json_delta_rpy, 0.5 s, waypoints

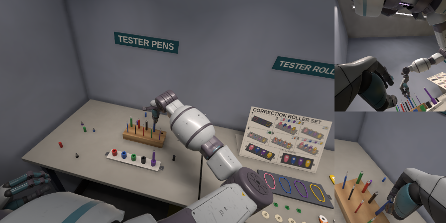R 781 -116 988, 7 4 -100, 90 44 8, 0, tips 21 44 153, 25 71 155, 9 54 86. L 293 177 966, 78 -57 -26, -21 15 -97, 30, tips 22 -33 154, 30 -83 155, 6 -84 154. Base. Camera 74 -304 1598, 79 13 -60, 23 -97 8

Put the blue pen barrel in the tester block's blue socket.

{"right": {"position": {"x": -49.2, "y": 25.0, "z": 104.5}, "rotation": {"roll": -0.1, "pitch": 0.1, "yaw": 0.0}, "thumb": {"thumb_x": 0.8, "thumb_y": 6.2, "thumb_z": -1.8}, "index": {"index_x": 0.5, "index_y": -5.2, "index_z": -1.5}, "middle": {"middle_x": 0.0, "middle_y": -0.1, "middle_z": -5.5}}, "left": {"position": {"x": -0.2, "y": 0.1, "z": -0.1}, "thumb": {"thumb_x": 0.1, "thumb_y": 0.0, "thumb_z": 0.0}, "index": {"index_x": 0.0, "index_y": -0.3, "index_z": -0.3}, "middle": {"middle_x": -0.5, "middle_y": 0.0, "middle_z": 0.0}}, "base": {"forward": -0.1, "left": -0.1, "turn_left": 0.0}}
